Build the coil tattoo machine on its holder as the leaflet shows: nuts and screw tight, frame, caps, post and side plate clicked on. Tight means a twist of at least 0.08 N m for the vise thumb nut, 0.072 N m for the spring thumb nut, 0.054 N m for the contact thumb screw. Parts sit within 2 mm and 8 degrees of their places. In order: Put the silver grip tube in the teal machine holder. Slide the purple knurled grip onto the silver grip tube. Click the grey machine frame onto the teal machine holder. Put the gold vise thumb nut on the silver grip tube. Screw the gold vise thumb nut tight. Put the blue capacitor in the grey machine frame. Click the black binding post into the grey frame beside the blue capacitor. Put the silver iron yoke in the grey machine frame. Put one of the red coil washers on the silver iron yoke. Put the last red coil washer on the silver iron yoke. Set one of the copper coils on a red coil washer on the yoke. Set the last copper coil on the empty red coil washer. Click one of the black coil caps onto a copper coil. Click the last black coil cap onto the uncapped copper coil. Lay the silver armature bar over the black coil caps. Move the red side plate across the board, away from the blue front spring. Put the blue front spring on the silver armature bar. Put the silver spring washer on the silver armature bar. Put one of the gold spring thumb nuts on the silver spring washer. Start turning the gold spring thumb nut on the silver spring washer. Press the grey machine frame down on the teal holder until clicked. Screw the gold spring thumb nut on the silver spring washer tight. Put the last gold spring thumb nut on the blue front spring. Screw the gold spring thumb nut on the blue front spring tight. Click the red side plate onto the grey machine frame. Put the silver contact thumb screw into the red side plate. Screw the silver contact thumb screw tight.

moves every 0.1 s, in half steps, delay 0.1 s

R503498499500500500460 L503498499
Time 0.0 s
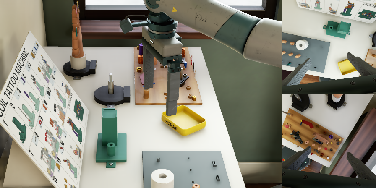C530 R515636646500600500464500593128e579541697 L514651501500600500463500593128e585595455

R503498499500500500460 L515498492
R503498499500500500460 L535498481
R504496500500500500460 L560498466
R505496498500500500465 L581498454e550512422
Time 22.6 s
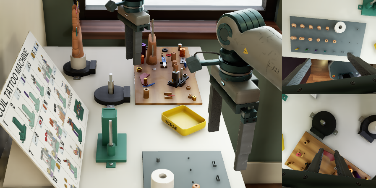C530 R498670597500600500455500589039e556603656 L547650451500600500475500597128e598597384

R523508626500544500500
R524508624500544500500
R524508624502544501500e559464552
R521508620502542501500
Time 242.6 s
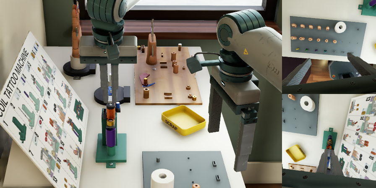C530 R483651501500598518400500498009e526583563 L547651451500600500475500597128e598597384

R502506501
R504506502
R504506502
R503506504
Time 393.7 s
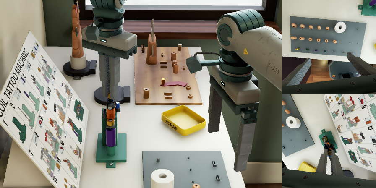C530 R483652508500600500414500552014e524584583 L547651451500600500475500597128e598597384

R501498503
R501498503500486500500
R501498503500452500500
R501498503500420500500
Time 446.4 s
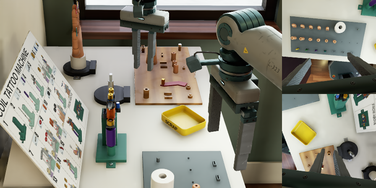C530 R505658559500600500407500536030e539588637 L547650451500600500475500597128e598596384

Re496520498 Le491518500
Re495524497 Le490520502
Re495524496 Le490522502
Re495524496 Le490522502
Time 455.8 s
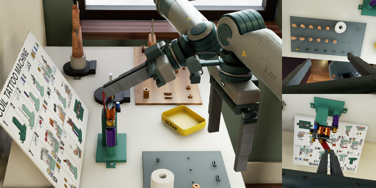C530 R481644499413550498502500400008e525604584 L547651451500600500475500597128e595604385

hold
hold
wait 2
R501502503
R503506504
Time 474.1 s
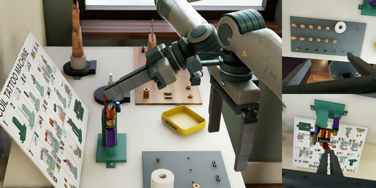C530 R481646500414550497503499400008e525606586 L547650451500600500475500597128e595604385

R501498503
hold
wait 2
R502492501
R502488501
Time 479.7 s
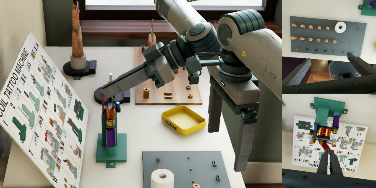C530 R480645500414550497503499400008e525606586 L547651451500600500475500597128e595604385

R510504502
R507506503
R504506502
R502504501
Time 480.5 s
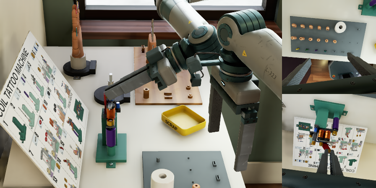C530 R482646500413550497503500400008e525607585 L547650451500600500475500597128e595604385

hold
hold
hold
hold
R502494501
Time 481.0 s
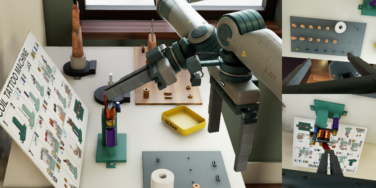C530 R482646500414550497503499400008e525607585 L547651451500600500475500597128e595604385

R502488501
hold
hold
R503496504
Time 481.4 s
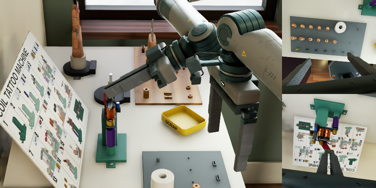C530 R481645500414550497503499400008e525606585 L547651451500600500475500597128e595604385

hold
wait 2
R499500502
R497502501498500499500
R497504501
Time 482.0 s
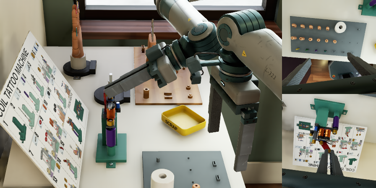C530 R481645500414550497503499400008e525606585 L547651451500600500475500597128e595604385

R499506502
R501506503
R501504503
R501502503
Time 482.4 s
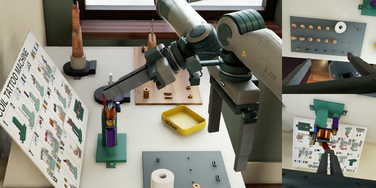C530 R481646500414551497503499400008e525607586 L547651451500600500475500597128e595604385

R502504501
hold
hold
hold
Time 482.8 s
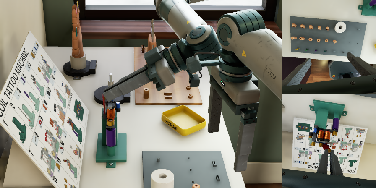C530 R481647500414551497503499400008e525607586 L547651451500600500475500597128e595604385

R501502503
R500508504
R499514506
R498514508
R498520510
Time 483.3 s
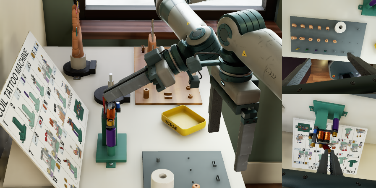C530 R481648500414550497503499400008e525608586 L547650451500600500475500597128e595604385

R497524512
hold
hold
R495522511
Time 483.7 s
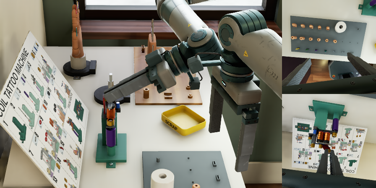C530 R481648500413549496504498400008e525608587 L548650450500600500475500597128e595604385

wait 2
R497516507
R497510505
R498502504
R502496501
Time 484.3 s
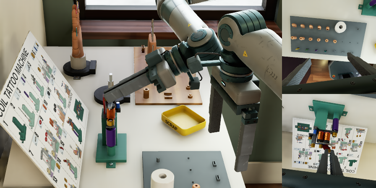C530 R481648500413549496504498400008e525608587 L547651451500600500475500597128e595604385

hold
hold
hold
hold
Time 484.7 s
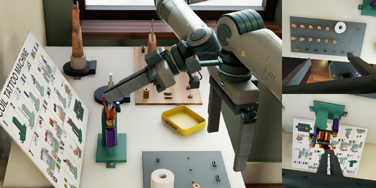C530 R481648500414550497503499400008e525608586 L547651451500600500475500597128e595604385

hold
hold
hold
R502496501500500500510
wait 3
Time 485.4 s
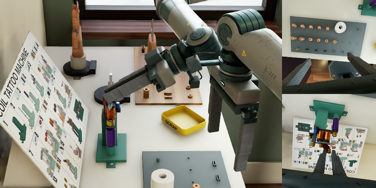C530 R481648500414550497503499400018e525608586 L547650451500600500475500597128e595604385

R512494503
R530484507
R548476516
R556474531
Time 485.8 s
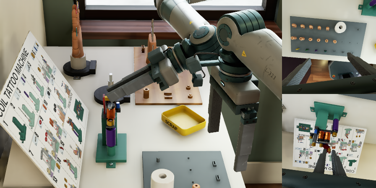C530 R484646500414551497503499400018e525607586 L547651451500600500475500597128e595604385

R553484543500502496500
R542496551499504488500
R536510570497506483500
R535520594497508479500
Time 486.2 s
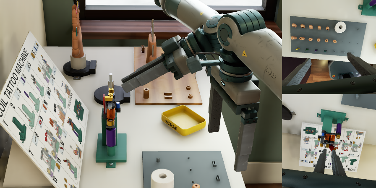C530 R492644508416554497502498400018e525607590 L547651451500600500475500597128e595604385

R539528615498508477500
R541530625496508476500
R541532630496510476500
R539530629496510476500
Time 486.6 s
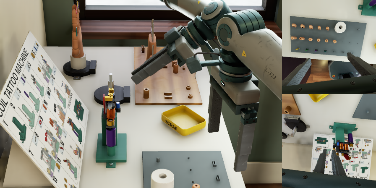C530 R499649527424565499497496400018e528609607 L547651451500600500475500597128e595604385

R540532627498510477500
R542530628498508477500
R542530626498508477500
R542530626496508476500
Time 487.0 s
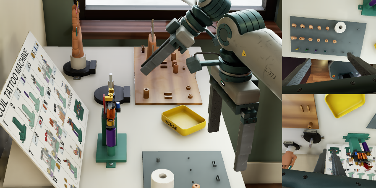C530 R506655550434575502491494401018e536609630 L547651451500600500475500597128e595604385

R542530626497510474500
R542530626497510474500
R542530626498508477509
R542528626498508477500
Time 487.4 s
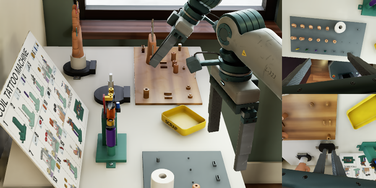C530 R513660573446584503485494401018e550607653 L547650451500600500475500597128e595604385

R543528624496508476500
R543528624496510476500
R543528624496510476500
R543526624496508476500
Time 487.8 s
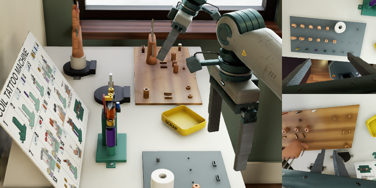C530 R520666595459591503479494402027e570601672 L547650451500600500475500597128e595604385

R543526624498508477500
R543526624498508477500
R544526622498508477500
R543524624496508476500
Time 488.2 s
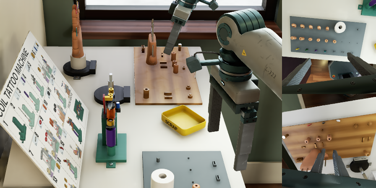C530 R527671617473596503473496404027e591594684 L547650451500600500475500597128e595604385

R544526622496508476500
R543524624496510476500
R543524620497510479500e559482515
R542524617497508479500e551484509
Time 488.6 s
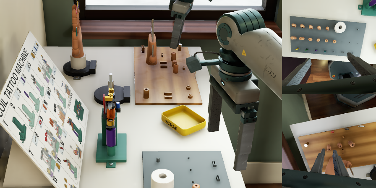C530 R535676640488599501468497405027e607587689 L547650451500600500475500597128e595604385

R536520601498506481500e534492507
R530516582499506484500e519494502
R519506553500504491500e511494501
R512504526
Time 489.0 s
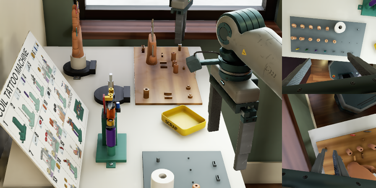C530 R541680657499600499464499407027e615584691 L547650451500600500475500597128e595604385

hold
hold
hold
hold
hold
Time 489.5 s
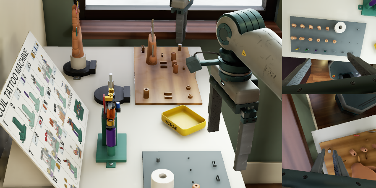C530 R541680659500600500463500407027e616584691 L547650451500600500475500597128e595604385

hold
R502498496
hold
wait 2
R502504496
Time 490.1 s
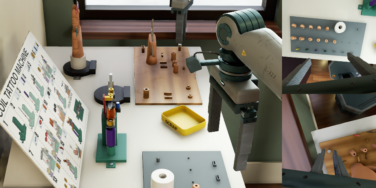C530 R541680659500600500463500407027e615584691 L547650451500600500475500597128e595604385

R502510496
R502516496
R503516499
R503514499
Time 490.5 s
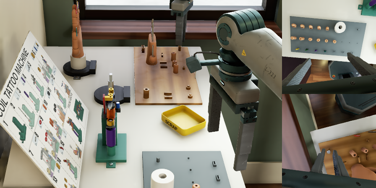C530 R541683659500600500463500407027e615584691 L547650451500600500475500597128e595604385

R501510498500500500500
R501506498
hold
hold
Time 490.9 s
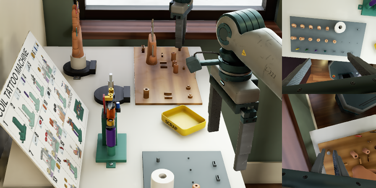C530 R541685659500600500463500407027e614585690 L547650451500600500475500597128e595604385

R503496499500500500473
hold
hold
hold
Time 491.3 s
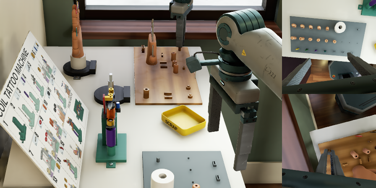C530 R541685659500600500463500407011e614585690 L547650451500600500475500597128e595604385

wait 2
R503480499
R502464496
R496458485500504500500
R490464469500506500500
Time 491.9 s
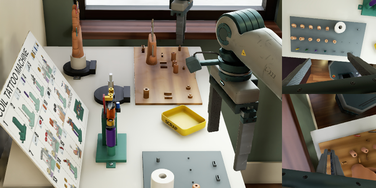C530 R541681659500600500463500407011e614584691 L547650451500600500475500597128e595604385

R477468441500512500500
R467472416500518500500
R457470398500524500500
R455470388500526500500
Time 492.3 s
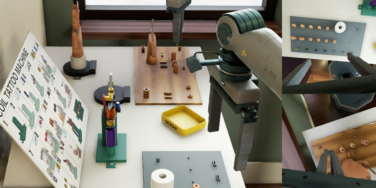C530 R537676648500600500455500411011e609586690 L547650451500600500475500597128e595604385

R454468386500526500500
R455468384500526500500
R455468384500526500500e392530456
R455468384500526500500e391526449
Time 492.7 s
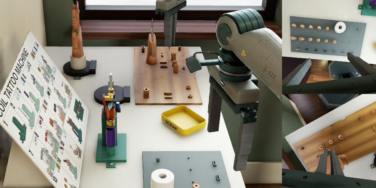C530 R528671627500600500441500419011e593593685 L547650451500600500475500597128e595604385

R453468383500526500500e390522442
R455468384500526500500
R453468383499526502500
R453468383499526502500
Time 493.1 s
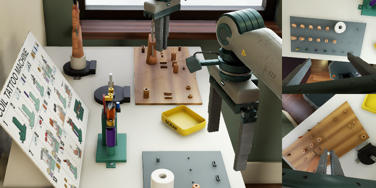C530 R519665607501600500429501430011e574597675 L547650451500600500475500597128e595604385

R455468384500526500500
R455468384500526500500
R455468384499526502500e406500403
R455468384499526502500
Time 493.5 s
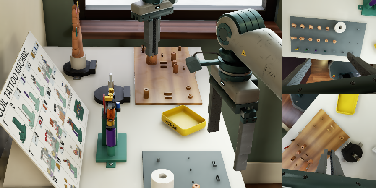C530 R511660586501600500418501442011e556600661 L547651451500600500475500597128e595604385

R455466384499526502500
R455468384500526500500
R453468383499526502500
R453468383499526502500
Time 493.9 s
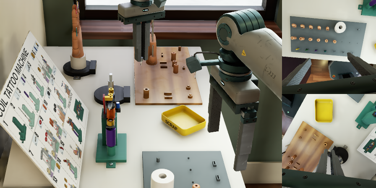C530 R502655565501600500410501456011e542599643 L547651451500600500475500597128e595604385

R454468386499526502500
R454468386499526502500
R454468386499526502500
R455468384499526502500e461478376
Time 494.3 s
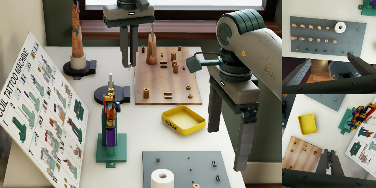C530 R494650545501600500404501472011e531597623 L547651451500600500475500597128e595604385

R455468384499526502500e467474372
R456468387501526503500e474470371
R459472395501528503500
R464474402501526503500
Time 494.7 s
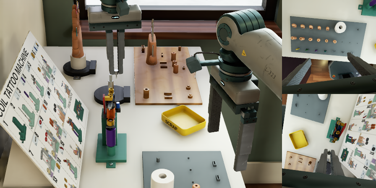C530 R485644524501600500401501488012e525593601 L547651451500600500475500597128e595604385

R479478399498518504500
R495484398498510504500
R510490414
R515494436
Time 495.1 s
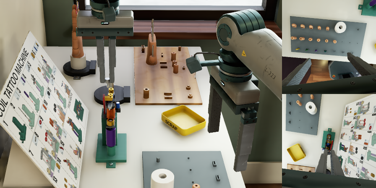C530 R482641506500600500400500498012e524589581 L547651451500600500475500597128e595604385

R512496466
hold
hold
hold
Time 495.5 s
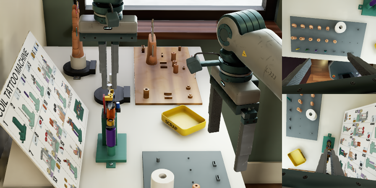C530 R483641499500600500400500499012e524589573 L547651451500600500475500597128e595604385

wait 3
R503498504
R502500505
hold
hold
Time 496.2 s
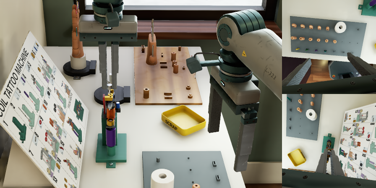C530 R483641499500600500400500498012e524589573 L547651451500600500475500597128e595604385

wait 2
R503502504
R505506504
R505510504
R503510504
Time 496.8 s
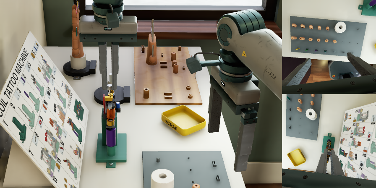C530 R483641500500600500400500498012e524589574 L547651451500600500475500597128e595604385

R502508501501500498500
R502506501
R504506502
R503506504
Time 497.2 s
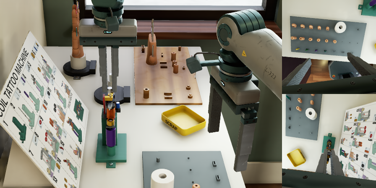C530 R483643500500600500400500498012e524590573 L547651451500600500475500597128e595604385

R503510504
R502512501
R502510501
R502508501
